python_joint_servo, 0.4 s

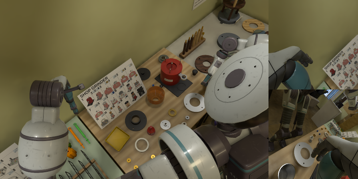R joints 63 83 -51 124 116 -67 -96, 463 -320 150, 20 12 -97, -50 86 0, 75, tips 21 10 153, 33 106 155, 9 105 154. L joints 33 83 33 124 86 -95 30, 517 480 509, 0 0 -100, -100 0 0, 119, tips 21 14 152, 30 -130 154, 6 -130 154. Torso joints 448. Base. Camera -4 361 1208, 51 -18 -85, -45 -89 -9
right.servo_j([1.096, 1.457, -0.893, 2.160, 2.017, -1.162, -1.683])
right.gripper.move(0.075)
right.move_thumb(0.021, 0.010, 0.153)
right.move_index(0.033, 0.106, 0.155)
right.move_middle(0.009, 0.105, 0.154)
left.servo_j([0.568, 1.442, 0.574, 2.161, 1.498, -1.659, 0.521])
left.gripper.move(0.119)
left.move_thumb(0.021, 0.014, 0.152)
left.move_index(0.030, -0.130, 0.154)
left.move_middle(0.006, -0.130, 0.154)
torso.move(0.448)
base.move(0.000, 0.000, 0.000)

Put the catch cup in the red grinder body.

right.servo_j([1.032, 1.476, -0.922, 2.105, 2.040, -1.256, -2.006])
right.move_thumb(0.022, 0.010, 0.153)
